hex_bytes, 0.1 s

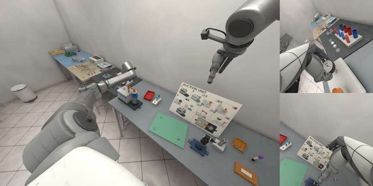R 325 212 376, 0 100 0, 65 0 76, 104, tips 9 -10 133, 25 112 135, 7 113 135, -11 113 131. L -167 531 780, 0 100 -1, 74 0 -67, 42, tips 13 -18 134, 26 -76 135, 7 -76 135, -11 -46 60. Base. Camera 742, 0 65 76, 100 0 0

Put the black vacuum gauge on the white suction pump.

8008008008008008000008008008008008008008008008008008008007F77FB846800800800BCA800800800800800800800800800800800800800800800
